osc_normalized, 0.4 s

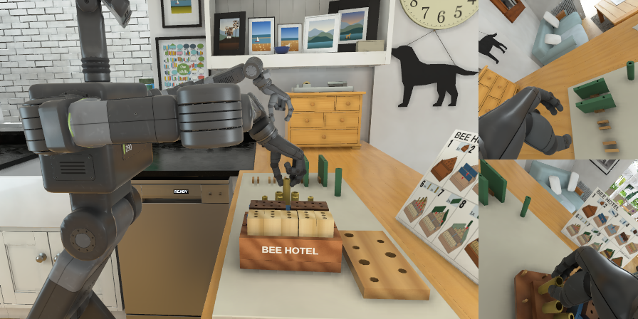R 466 38 146, 0 7 -100, 97 23 2, 11, tips 16 33 125, 21 59 127, 4 59 125, -10 40 66, -21 39 60. L 470 498 265, 1 0 -100, -94 -34 0, 44, tips 15 -17 125, 24 -76 126, 6 -76 125, -10 -40 67, -21 -39 60. Base. Camera 408 -805 404, -8 97 -23, 100 7 -2

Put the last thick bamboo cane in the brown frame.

[0.005, 0.000, -0.035, 0.000, 0.000, 0.000, 1.00, 0.000, 0.000, 0.000, 0.000, 0.000, 0.000, 0.000, 0.000, 0.000, 0.000, 0.000, 0.000, 0.000, 0.000, 0.000, 0.000, 0.000, 0.000, 0.000, 0.000, 0.000, 0.09, 0.000, 0.000, 0.000, 0.000, 0.000, 0.000, 0.000, 0.000, 0.000, 0.000, 0.000, 0.000, 0.000, 0.000, 0.000, 0.000, 0.000, 0.000]
